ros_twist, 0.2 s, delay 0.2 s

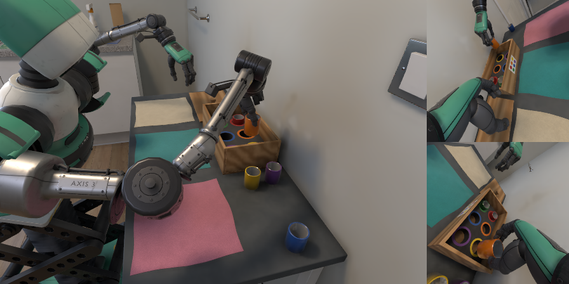R 614 91 956, 33 5 -94, -13 99 0, 38, tips 16 19 124, 24 72 125, 6 73 125, -10 43 56, -22 42 51. L 393 381 965, 7 8 -99, -77 63 0, 54, tips 15 -12 124, 24 -81 125, 6 -81 125, -10 -41 66, -21 -40 59. Base. Camera 461 -553 1312, 5 82 -56, 100 -5 2

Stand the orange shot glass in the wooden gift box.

right_twist: {linear: {x: 0.012, y: 0.165, z: -0.005}, angular: {x: 0.00, y: 0.03, z: 0.16}}
right_gripper: {position: 0.023}
right_thumb: {thumb_x: 0.000, thumb_y: 0.000, thumb_z: 0.000}
right_index: {index_x: 0.000, index_y: 0.000, index_z: 0.000}
right_middle: {middle_x: 0.000, middle_y: 0.000, middle_z: 0.000}
right_ring: {ring_x: 0.000, ring_y: 0.000, ring_z: 0.000}
right_little: {little_x: 0.000, little_y: 0.000, little_z: 0.000}
left_twist: {linear: {x: 0.000, y: 0.000, z: 0.000}, angular: {x: 0.00, y: 0.00, z: 0.00}}
left_gripper: {position: 0.055}
left_thumb: {thumb_x: 0.000, thumb_y: 0.000, thumb_z: 0.000}
left_index: {index_x: 0.000, index_y: 0.000, index_z: 0.000}
left_middle: {middle_x: 0.000, middle_y: 0.000, middle_z: 0.000}
left_ring: {ring_x: 0.000, ring_y: 0.000, ring_z: 0.000}
left_little: {little_x: 0.000, little_y: 0.000, little_z: 0.000}
cmd_vel: {linear: {x: 0.000, y: 0.000}, angular: {z: 0.00}}
